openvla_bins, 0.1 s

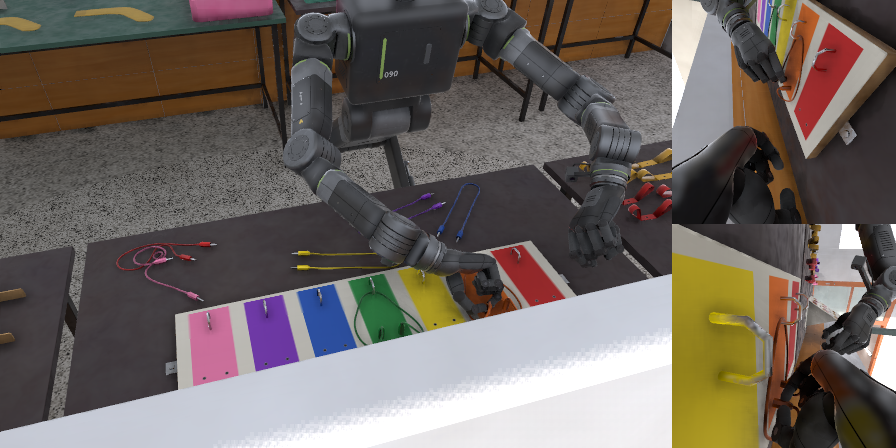R 275 154 919, 47 88 -10, 84 -41 37, 0, tips 16 36 106, 18 56 109, 6 45 63, -10 43 56, -22 42 51. L 481 74 930, 33 94 -2, 89 -30 34, 13, tips 17 -27 107, 17 -67 108, 6 -43 74, -10 -41 66, -21 -39 60. Base. Camera 748, -1 -76 -65

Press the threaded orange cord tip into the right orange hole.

128 128 128 128 128 128 7 128 127 128 128 128 128 128 128 128 128 128 128 128 128 128 128 128 128 128 128 128 34 128 128 128 128 128 128 128 128 128 128 128 128 128 128 128 128 128 128
